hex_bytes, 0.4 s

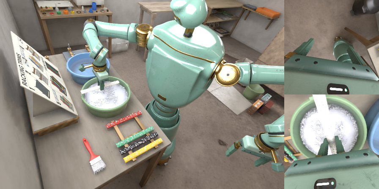R -141 614 641, 1 100 -1, -54 1 84, 23. L 517 584 266, -1 100 -1, -96 0 29, 110. Base. Camera 1520, 11 70 70, 99 -15 0

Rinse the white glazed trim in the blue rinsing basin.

806CB17FB800800800FFF800800800800800800000800800800
